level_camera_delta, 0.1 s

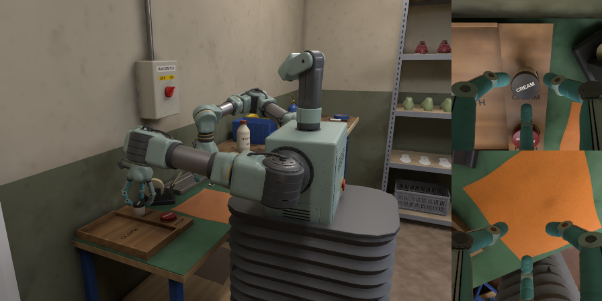R -77 450 1235, 1 100 1, 100 -1 4, 58, tips 0 -37 147, 32 19 146, -32 19 146. L -323 502 1150, -12 99 6, -5 -7 100, 52, tips 0 33 146, 29 -17 147, -29 -17 146. Base. Camera 571, 0 27 96, 100 1 0

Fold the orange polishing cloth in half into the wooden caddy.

R520509532503501496501t500500500i500500500m500500500 L534475501495491498506t500504500i503499500m497499500 B500500500
